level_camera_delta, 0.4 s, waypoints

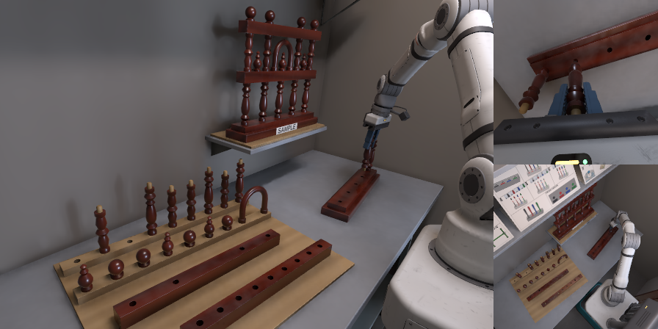R 479 319 1114, -10 99 10, -74 0 -68, 24. Base. Camera 494, 2 36 93, 100 -6 0

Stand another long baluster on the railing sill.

R498514500500500500476
